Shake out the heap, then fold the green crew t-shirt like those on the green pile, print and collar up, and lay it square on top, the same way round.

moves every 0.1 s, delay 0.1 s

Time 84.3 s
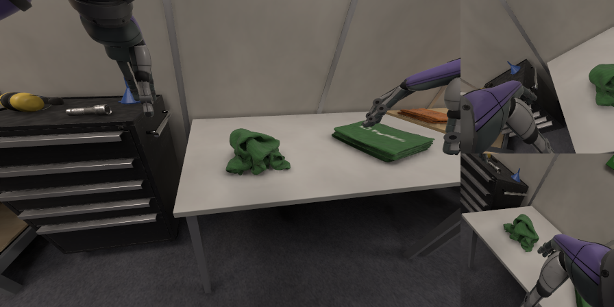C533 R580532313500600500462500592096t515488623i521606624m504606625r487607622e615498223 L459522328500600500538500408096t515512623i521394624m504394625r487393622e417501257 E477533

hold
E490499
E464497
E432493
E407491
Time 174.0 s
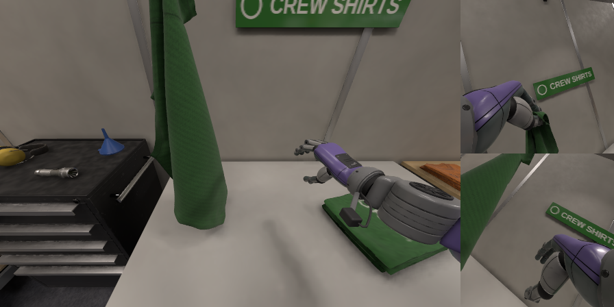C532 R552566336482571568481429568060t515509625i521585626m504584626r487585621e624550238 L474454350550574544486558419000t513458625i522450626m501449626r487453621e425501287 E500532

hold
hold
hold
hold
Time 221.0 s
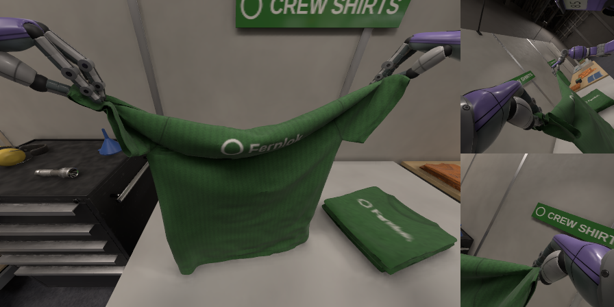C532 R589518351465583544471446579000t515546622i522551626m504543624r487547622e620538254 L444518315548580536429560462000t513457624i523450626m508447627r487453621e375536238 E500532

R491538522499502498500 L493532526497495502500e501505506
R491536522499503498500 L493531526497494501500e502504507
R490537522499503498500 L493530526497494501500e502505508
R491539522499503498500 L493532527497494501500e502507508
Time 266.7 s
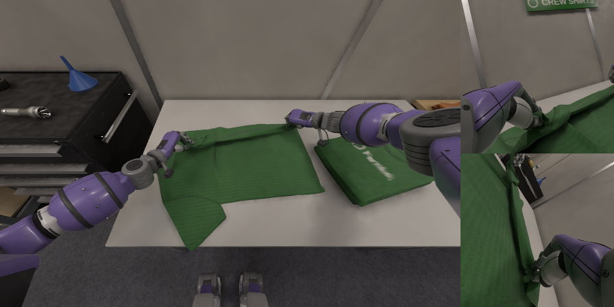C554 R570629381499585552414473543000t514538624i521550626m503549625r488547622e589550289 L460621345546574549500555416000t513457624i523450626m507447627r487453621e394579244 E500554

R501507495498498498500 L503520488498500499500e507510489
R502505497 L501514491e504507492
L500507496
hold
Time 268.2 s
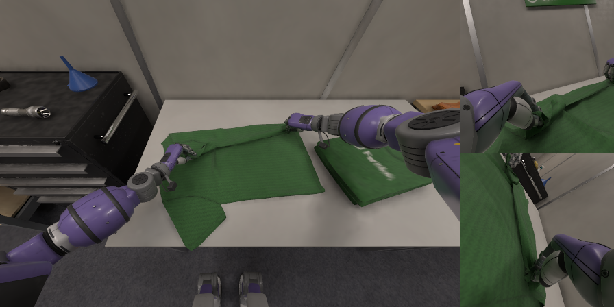C554 R571632379500587550412476541000t514538624i521550626m503549625r488547622e588551289 L461629339546575547500553415000t513457624i523450626m508447627r487453621e398584238 E500554

R500504501t502504497i500504499m500510500r500510500 Lt503498497i499494500m497495498r500489501
Rt501487500i501516500m500516500r499519500 Lt502517500i500484500m498486499r500479501
Rt502483500i502518499m501513499r500515500 Lt503521501i499481500m499488499r500485500
R500501500t501482501i501517499m501514500r501508499 Lt501520501i498484499m499487500r501492499
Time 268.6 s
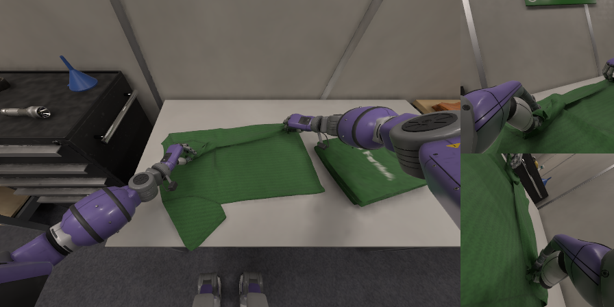C554 R571633379500587550412476541012t515534624i521561626m503561625r487561622e587552289 L461630340546575547500553415011t515465624i522440626m504438626r487437623e398585238 E500554

Rt500493501i500507500m501508501r501507500 Lt500508500i499493499m500494499r501494499
Ri500501500m500504501 Lt500501500i500499500m500497500
Rt500502500
Ri500499500
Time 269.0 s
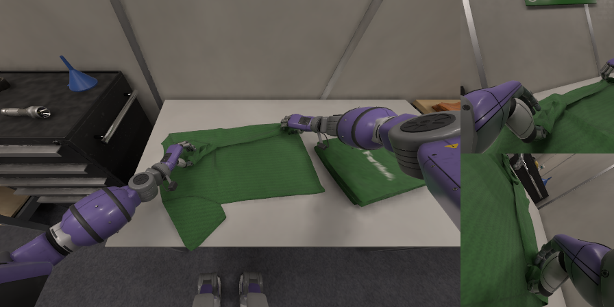C554 R571633379500587550412476541033t515523625i521571625m504571625r488570622e587552289 L461630340546575547500553415033t515477624i521429625m504429625r488429622e398585238 E500554

hold
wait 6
Re503506496
Re505509493
Re505509493
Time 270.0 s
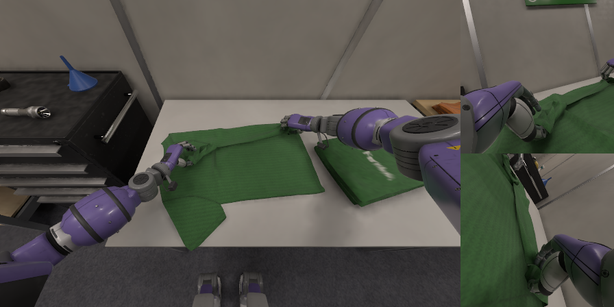C554 R571633379500587550412477541032t515524624i521571625m504570625r488571622e588554288 L461630340546575547500553415032t515477624i521430625m504429625r488429622e399585238 E500554

Re503508494
Re503509494
Re502509494
Re502509494
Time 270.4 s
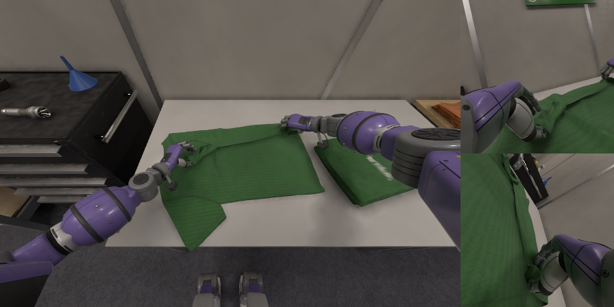C554 R571634379500587550412477541032t515524624i521571625m504570625r488571622e589558285 L461631340546575547500553415032t515477624i521430625m504429625r488429622e399585238 E500554

Re501509494
Re500510495
Re500509495
Re499510495
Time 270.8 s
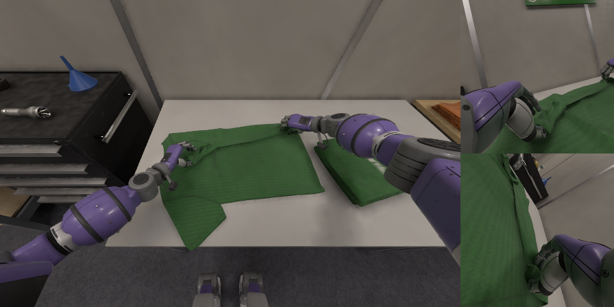C554 R571633379500587550412477541032t515524624i521571625m504570625r488571622e590562283 L461630340546575547500553415032t515477624i521430625m504429625r488429622e399585238 E500554

Re499510495
Re498510495
Re497510496
Re496511496
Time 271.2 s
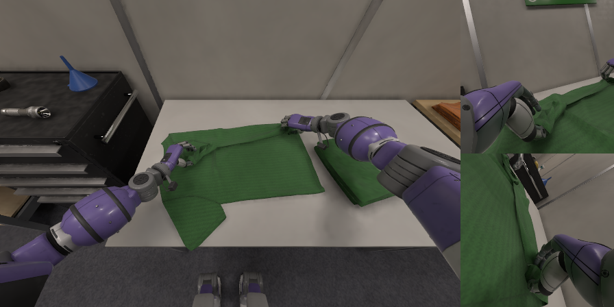C554 R571633379500587550412476541032t515524624i521571625m504570625r488571622e589565282 L461630340546575547500553415032t515477624i521430625m504429625r488429622e398585238 E500554

Re495511496
Re494511496
Re493510497
Re492510497
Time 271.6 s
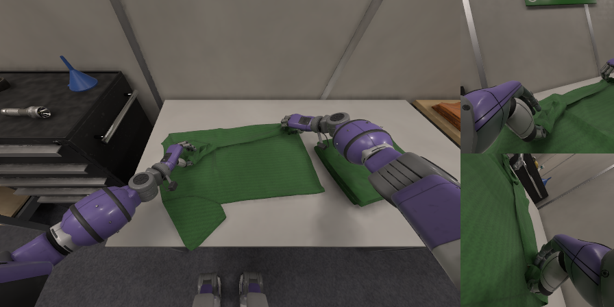C554 R571633379500587550412476541032t515524624i521571625m504570625r488571622e587570280 L461630340546575547500553415032t515477624i521430625m504429625r488429622e398585238 E500554

R500500500e492510498
Re490510498
Re489510499
Re489509500
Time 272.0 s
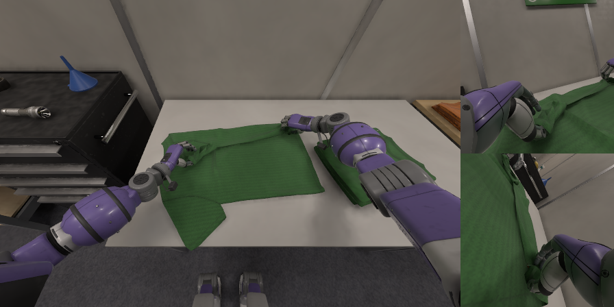C554 R571633379500587550412476541032t515524624i521571625m504570625r488571622e582575279 L461630340546575547500553415032t515477624i521430625m504429625r488429622e399585238 E500554

R501497500t500494500i500505500m500506500r500506500e493507498 L499497498t500504500i500495500m500496500r500496500
R502489499t500493500i500507500m500507500r500507500e502505494 L498490494t500507500i500493500m500493500r500493500
R503480497e511503490 L496484489
R504473494e516502486 L494479485499501500500
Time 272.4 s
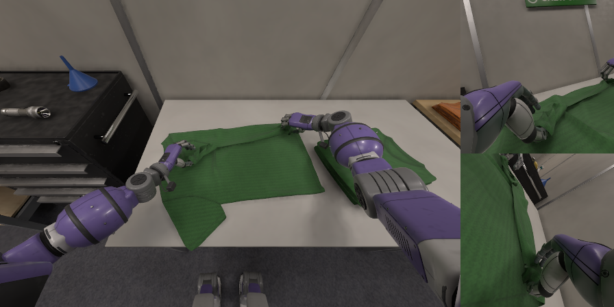C554 R571630379500587550412477541043t515518624i521576625m504576625r488577622e581577278 L461628338546575547500553415042t515482624i521424625m504424625r488424622e397583238 E500554

R503471491498502501500 L493476483498501502500
R503472489496506503500 L493476484497500507500
R501474486495510504500 L494478484495499510500
R501476483494511505500 L493479485494499512500
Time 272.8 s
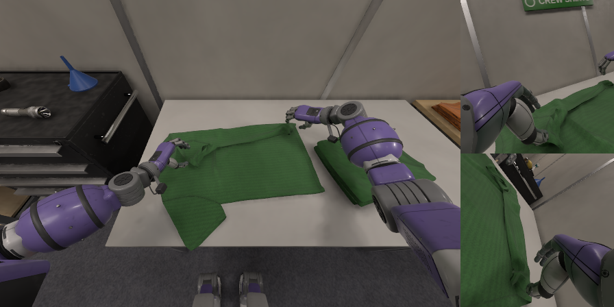C554 R573617374502589546417476550045t515517624i521577625m504577625r488578622e591578269 L457617330539581544496549413046t515484624i521423625m504423625r488422622e385568239 E500554

R501477480494510505500 L493481485493500512500
R501478477493510505500 L492482485493500511500
R501479473493510505500 L492483486494500511500
R501481470494511505500 L493484487494500512500
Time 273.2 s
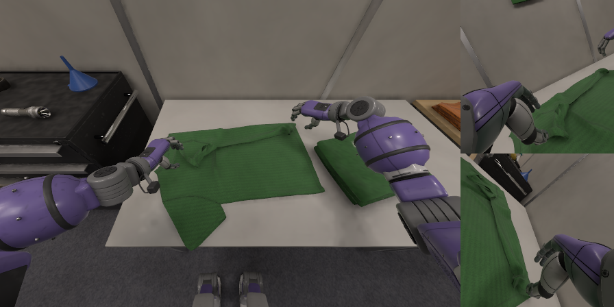C554 R573609365502593538425476562045t515517624i521577625m504577625r488578622e597578262 L453610324527589537490541409046t515484624i521423625m504422625r488422622e381558241 E500554

R500482467494511505500 L493486487493500512500
R500484464493510505500 L492487487493499512500
R501488467494509504500 L493491489495499510500
R500492474495507503500 L495494492496500507500
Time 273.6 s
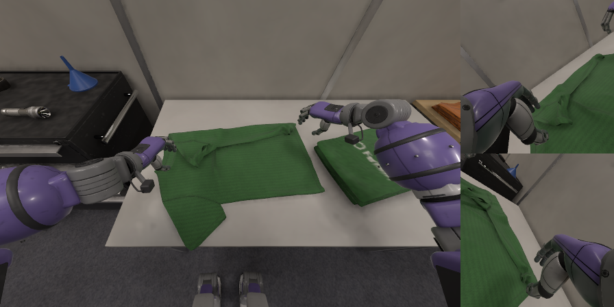C554 R573601350501596530438478575045t515517624i521577625m504577625r488578622e605576251 L450605319510595529485530406046t515484624i521423625m504422625r488422622e378551242 E500554

R500495483497505502500 L496497495497500505500
R500499493
R500501498499500501500 L500500500
R500500500
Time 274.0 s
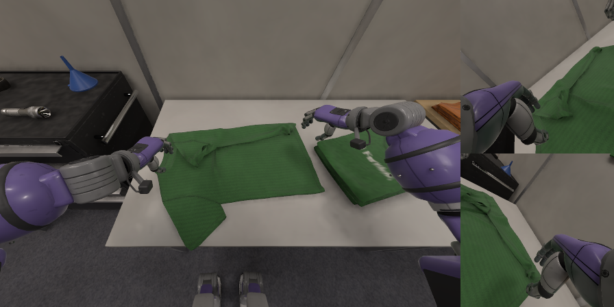C554 R573600344500596526443479579045t515517624i521577625m504577625r488578622e608575245 L448604316505597525483526405046t515484624i521423625m504422625r488422622e378549242 E500554

hold
L501500506500501500500
R500501500500501500500 L503500517499503501500
R500501499499502500500 L505501528497506502500
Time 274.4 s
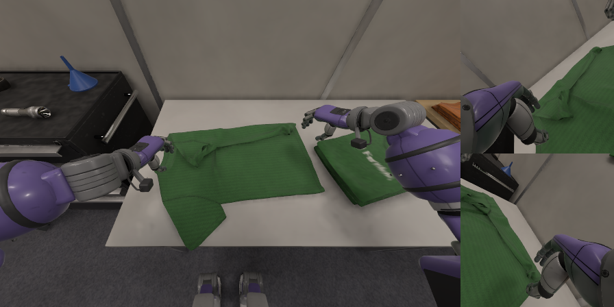C554 R573600344500597526443479579045t515517624i521577625m504577625r488578622e608575245 L449604318505597525482526405046t515484624i521423625m504422625r488422622e378550243 E500554

R501501499499502500500 L507503538496509502500e511509527
R501502498499502500500 L508504543496510502500
R501502497498503501500 L508505544496510502500
R501502497498503501500 L509507540496510502500
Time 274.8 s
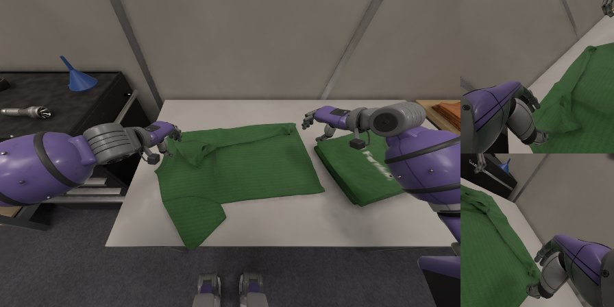C554 R573601343500597524446480582045t515517624i521577625m504577625r488578622e608575244 L452606336504598518468518407046t515484624i521423625m504422625r488422622e384555256 E500554

R501502497499503500500e496506497 L509509537496511502500
R501503496499503500500e494509496 L508511532496511502500
R501504495498503500500e494509496 L508512529496510502500
R502503495499502500500e494508496 L508513525497510502500
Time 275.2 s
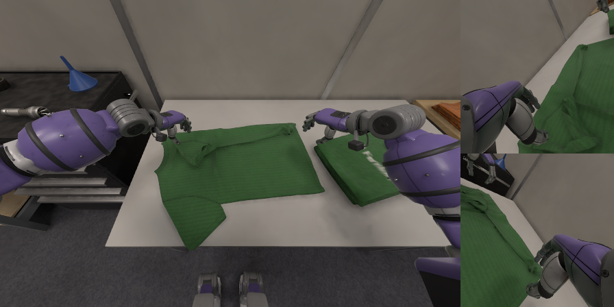C554 R574602341501598522450482585045t515517624i521577625m504577625r488578622e607578243 L456610350504599510453511412046t515484624i521423625m504422625r488422622e392557269 E500554

R502503494499502501500e494508495 L508515523497510502500
R502504494498503501500e494508495 L508516519496510502500
R502504494498503500500e494508496 L508516515496510502500
R502504494499503500500e494509496 L508516512496510502500
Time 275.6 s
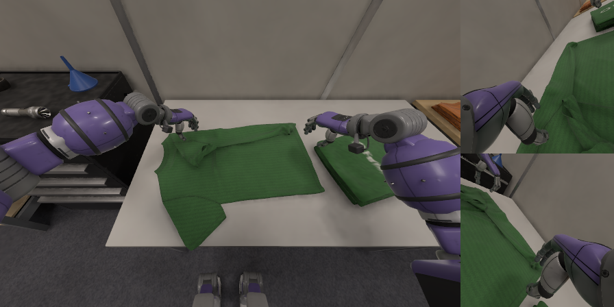C554 R575603339501598520453483587045t515517624i521577625m504577625r488578622e605581241 L459616358502600505441505419046t515484624i521423625m504422625r488422622e399558276 E500554

R502504494499503500500e494508496 L508518506497510502500
R502504493498504501500e493508496 L508522503498507502500
R503504493497505501500e492508495 L507529501499503501500
R503505492497505500500e492509495 L507532499
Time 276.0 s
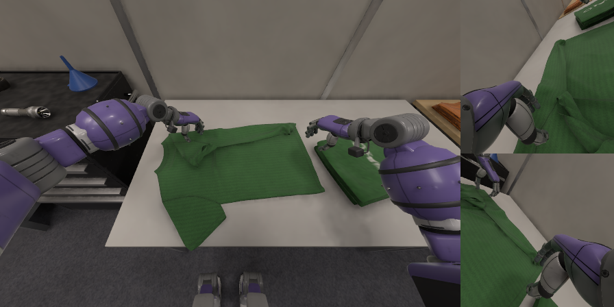C554 R576605336501598517458485589045t515517624i521577625m504577625r488578622e602584239 L462625360500600500432500427046t515484624i521423625m504422625r488422622e406560282 E500554

R504505491497505500500e491509494 L509525498
R503506491497505501500e491508494 L512514494
R503505492498505501500e491508495 L517506487
R503506492497505500500e492508495 L522503480
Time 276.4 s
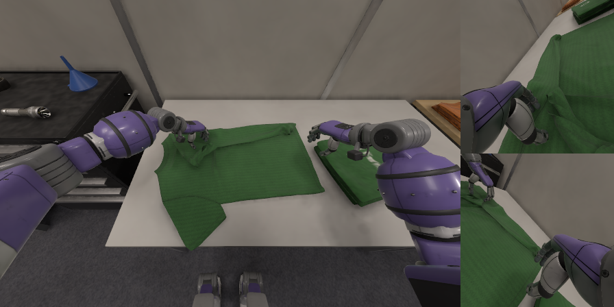C554 R577607332501599513466488593045t515517624i521577625m504577625r488578622e597589236 L468634357500600500432500427046t515484624i521423625m504422625r488422622e411565282 E500554

R503505492497505500500e494506496 L524501477
R503504493498505500500e494505495 L525500476
R503505493498505501500e490508496 L526501476
R503505492497505501500e487509497 L527500477
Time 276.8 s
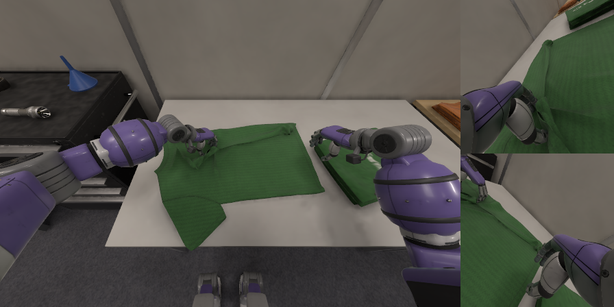C554 R579609328501600509473491596045t515517624i521577625m504577625r488578622e594592234 L478634348500600500432500427046t515484624i521423625m504422625r488422622e410568280 E500554

R503505492497505500500e487509497 L528501478
R503505492497505500500e487509497 L526500479
R503505492497505501500e487509498 L521500479
R503505492497505501500e487508498 L515498480500498500500
